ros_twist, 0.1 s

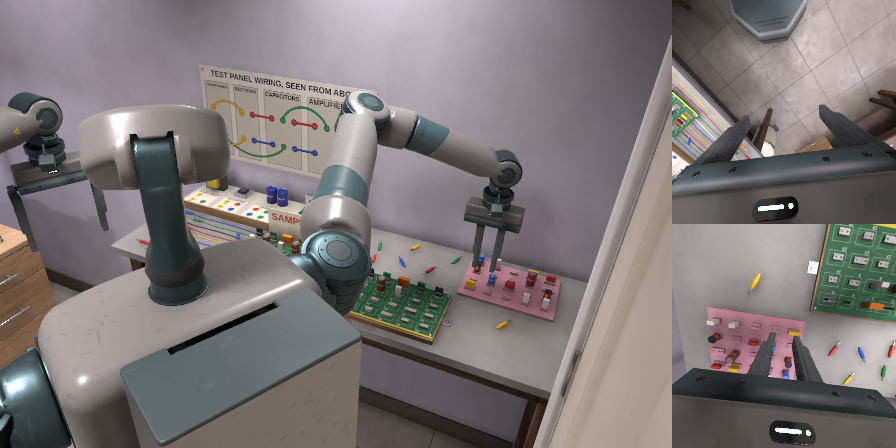R 168 -794 97, 0 1 -100, 89 45 0, 32. L 623 28 254, 0 0 -100, 0 100 0, 128. Base. Camera -440 150 837, 68 -53 -51, -61 -80 2

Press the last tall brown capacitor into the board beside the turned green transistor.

right_twist: {linear: {x: -0.104, y: -0.197, z: -0.003}, angular: {x: 0.00, y: 0.00, z: 0.00}}
right_gripper: {position: 0.032}
left_twist: {linear: {x: 0.000, y: 0.000, z: 0.000}, angular: {x: 0.00, y: 0.00, z: 0.00}}
left_gripper: {position: 0.128}
cmd_vel: {linear: {x: 0.000, y: 0.000}, angular: {z: 0.00}}
